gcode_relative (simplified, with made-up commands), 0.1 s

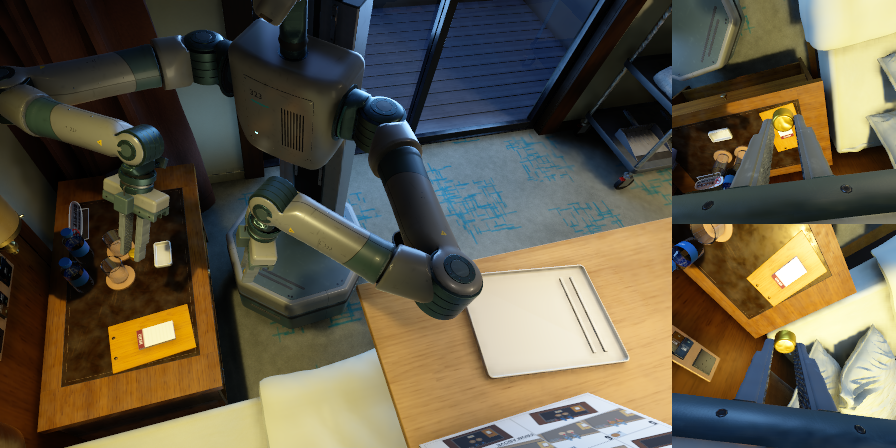R 552 -136 890, 47 0 -88, 0 100 0, 26. L 474 111 891, 15 -21 -97, 81 58 0, 26. Base. Camera 830 413 1769, -53 -17 -83, -43 90 9

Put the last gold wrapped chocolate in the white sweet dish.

T1 G91 G1 X-0.6 Y0.4 Z0.4 A0.0 B0.0 C0.0 S24.5
T2 G91 G1 X0.0 Y0.0 Z0.0 A0.0 B0.0 C0.0 S24.1
M100 (base) 0.0 0.3 -0.2
